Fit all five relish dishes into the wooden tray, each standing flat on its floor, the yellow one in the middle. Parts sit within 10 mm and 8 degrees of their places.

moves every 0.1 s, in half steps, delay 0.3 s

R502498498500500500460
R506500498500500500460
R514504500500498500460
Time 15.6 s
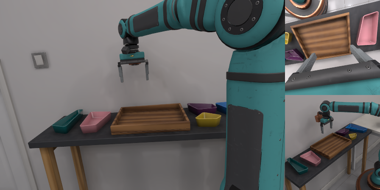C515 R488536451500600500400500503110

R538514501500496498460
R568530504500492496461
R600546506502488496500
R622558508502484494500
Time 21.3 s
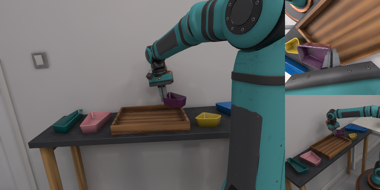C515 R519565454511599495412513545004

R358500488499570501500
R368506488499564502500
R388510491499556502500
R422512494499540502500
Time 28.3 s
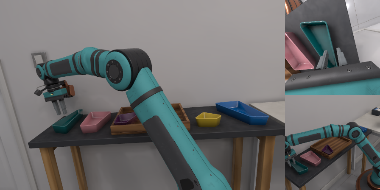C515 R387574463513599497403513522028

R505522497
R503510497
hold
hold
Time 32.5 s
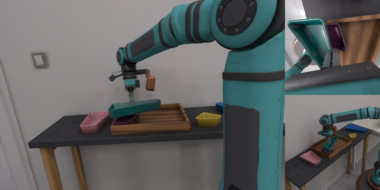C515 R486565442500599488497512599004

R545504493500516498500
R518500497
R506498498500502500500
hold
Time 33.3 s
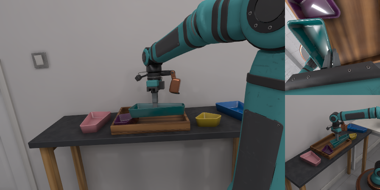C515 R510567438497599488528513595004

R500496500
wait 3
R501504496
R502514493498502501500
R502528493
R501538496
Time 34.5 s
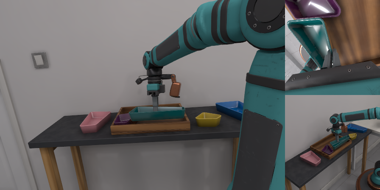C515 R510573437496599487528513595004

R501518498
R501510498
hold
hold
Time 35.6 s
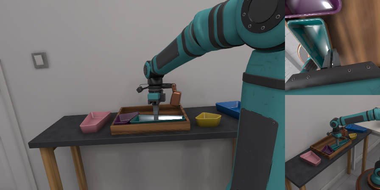C515 R510582437496599487528513595004

hold
hold
R501490498
R502480499
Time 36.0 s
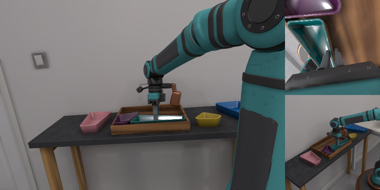C515 R510582438496599487528513595015

R505456503
R509438503502502499500
R534442500504510499500
R562460498506518498513
R598480498508530498500
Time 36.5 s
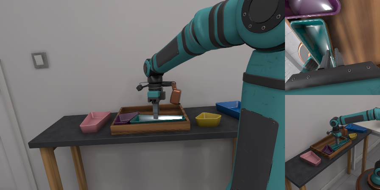C515 R510578438496599487528513595015

R625492500509538497500
R643498499510544494500
R648500498510548493500
R650498498511548491500
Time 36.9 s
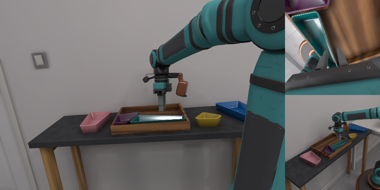C515 R520570438496599491538510592028

R651498497510548490500
R652498496508548488500
R653500497507548487500
R653500497506546487500
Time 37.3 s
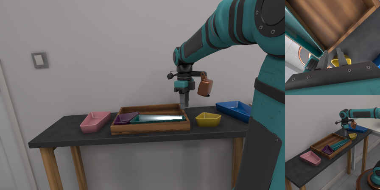C515 R547570438497600498564503577028

R652500495505546486500
R641504496506544487500
R625508496504538489500
R589508497502528490500
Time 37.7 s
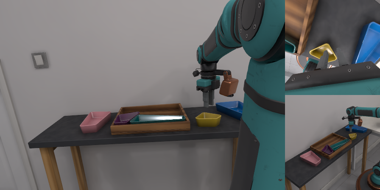C515 R575570438504600503584495554028

R555506498501518492500
R524502498
hold
hold
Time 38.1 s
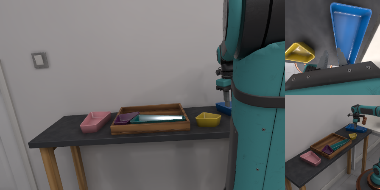C515 R598572437510599504594489532028

R501500498500500500500
hold
hold
R498508499
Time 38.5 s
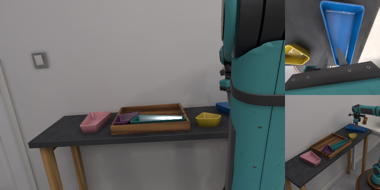C515 R602572437513599503595487529028

R498522501
R499538502
R501548502
R502546499
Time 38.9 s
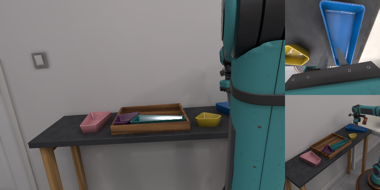C515 R602573437512599503595487529028

R504538499
R502522499
hold
R501502498
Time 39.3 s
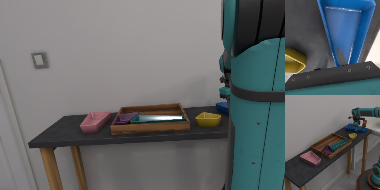C515 R602582438512599503595487529028

R501498498502500501472
hold
hold
hold
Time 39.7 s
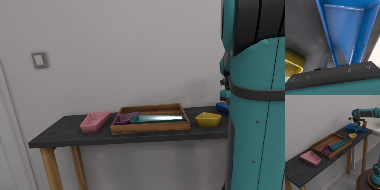C515 R602585438512599503595487529028

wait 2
R499488498
R499472498
R499440498
R496412499501498498500
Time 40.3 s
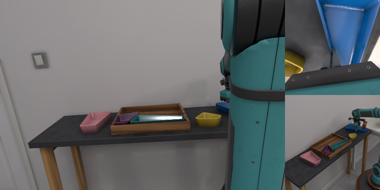C515 R602585438512599504595487529004

R485402502501494498500
R469416505501486498500
R437448514503474499500
R404474520503460499500
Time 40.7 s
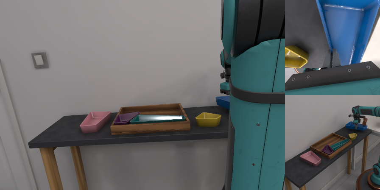C515 R602574438512599503595488529004

R376490526503450499500
R363496527502446501500
R359498530502444501500
R357498530502442501500
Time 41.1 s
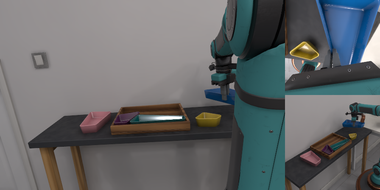C515 R589565441511599506587487547004

R357496529503442500500
R356496528503442500500
R355496529503442500500
R356498530501442502500
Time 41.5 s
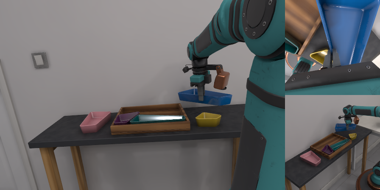C515 R563565447508599509564488575004

R355496529501444502500
R356496529501444502500
R356498527502442501500
R359500527502442502500
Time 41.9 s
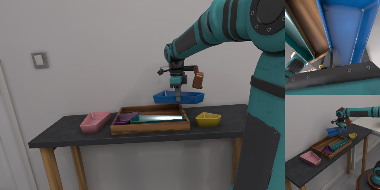C515 R536565452505599512532488594004

R372506526502448502500
R390510522502456502500
R422510515502470502500
R454506507502482502500
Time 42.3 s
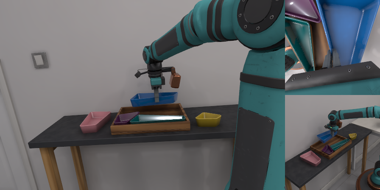C515 R510565458500599512495488599004

R481500502
hold
hold
R502496499
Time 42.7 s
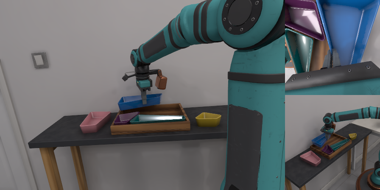C515 R496568460498599512477488597004

R502496499504500501500
hold
hold
R502502499501500502500
R502512499501502504500
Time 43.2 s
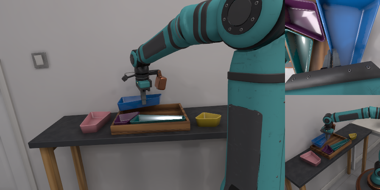C515 R496568461497599512477487597004

R502526499
R502536499
R500540498
R500540498
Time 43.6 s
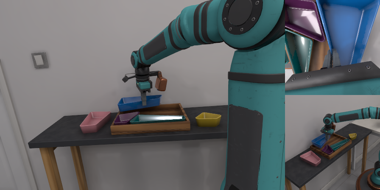C515 R496570460496599512478487597004

R500534498
R502528498
R502516498
R500506498
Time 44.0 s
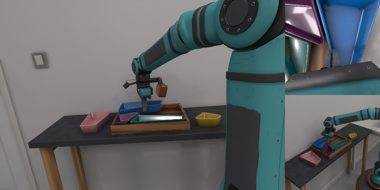C515 R496578461496599512478487597004

R500500498
hold
R502498498502500502500
hold
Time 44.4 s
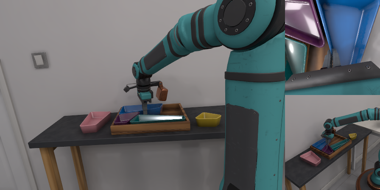C515 R496582461496599513478487597004

hold
R500494498
hold
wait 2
R502498498500500500511
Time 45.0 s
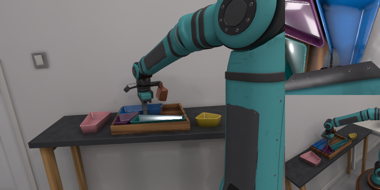C515 R496582461496599513478486597004

hold
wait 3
R500490498
R501478496
R497456493500498500500
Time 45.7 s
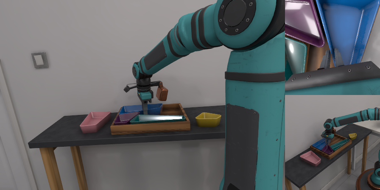C515 R496582461496599513478487597015

R494436492500494500500
R469440493500480500500
R438458491500462500513
R399482490500438500500
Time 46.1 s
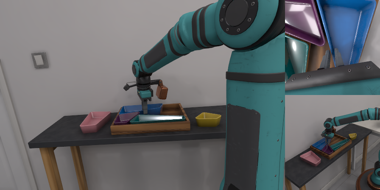C515 R496579460496599513478487597015

R371492488502420501500
R351498486502408501500
R347498484502406501500
R356502485500412500500
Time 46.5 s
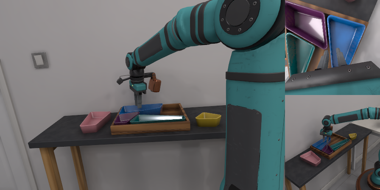C515 R486570459494599512457487589028

R374506486500422500500
R411508490501444502500
R447506493499466503500
R479502494499484503500
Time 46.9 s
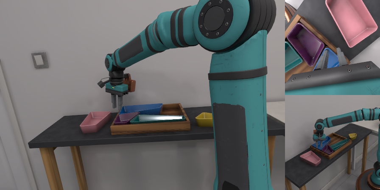C515 R458570457489599507415487550028

hold
hold
hold
hold
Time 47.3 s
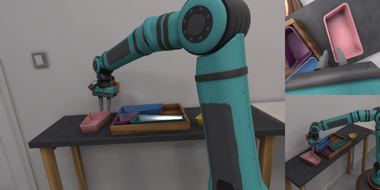C515 R446572455487599503404487525028

R500510500
R500524500
R498542499500502500500
R498548499
R498546499
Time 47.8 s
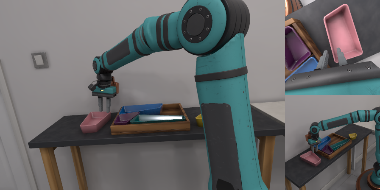C515 R445573455487599503404487525028

R498534501
R499520498
R499508498
hold
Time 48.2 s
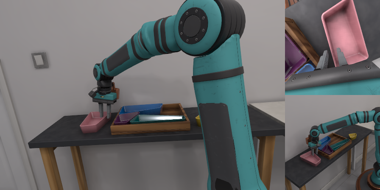C515 R445581456487599503404487526028

hold
R502498499502500499472
hold
hold
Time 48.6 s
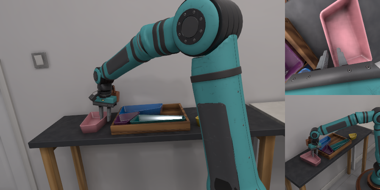C515 R444584456487599503404487526028

R501496498
hold
hold
hold
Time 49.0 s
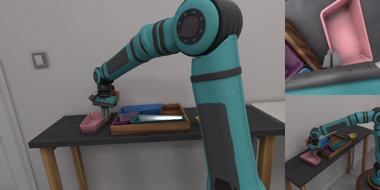C515 R444584456487599504404487525004

hold
hold
R503494497
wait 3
R502486499
R502470499
R501438498
R501410498501498502500
R510402497499490504500
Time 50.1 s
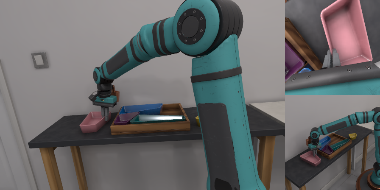C515 R445584456488599504404488525004

R520416499499478502500
R541446498500454502500
R558474497500430502500
R574490498500412502500
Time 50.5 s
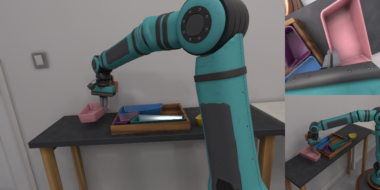C515 R445569456487599503403487521004

R582496498502402500500
R588496497502398500500
R588496497500398500500
R589496497499398502500
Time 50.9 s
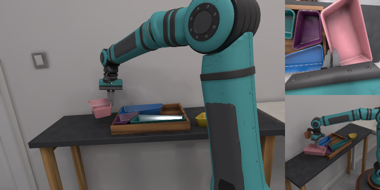C515 R456565456487599497404487475004

R588496499500396500500
R589496498500396500500
R591496498500396500500
R590496499497398499500
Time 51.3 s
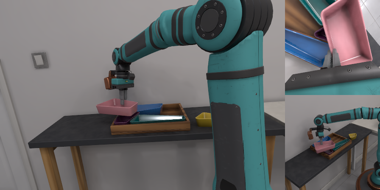C515 R473565455492599490441487420004

R590496501500398498500
R590496502500398498500
R591496502500396498500
R590496500499396498500
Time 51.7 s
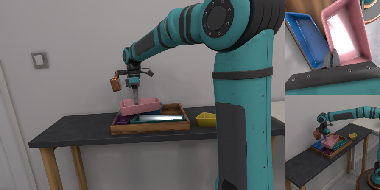C515 R489565455500599488504488401004

R587500501499398497500
R580506503500408497500
R569510503500422497500
R547510501500446497500
